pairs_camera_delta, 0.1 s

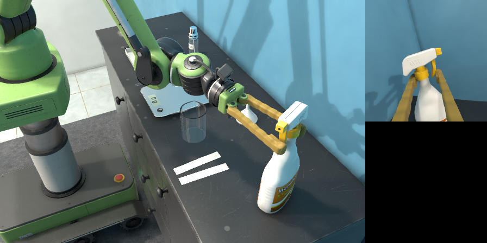R 203 31 638, 67 55 -50, -74 49 -46, 48. Camera 658, -5 -75 -66

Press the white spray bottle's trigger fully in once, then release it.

position x=-3 y=+1 z=-2 rotation rx=-0.8 ry=-0.5 rz=+0.7 grip=+15
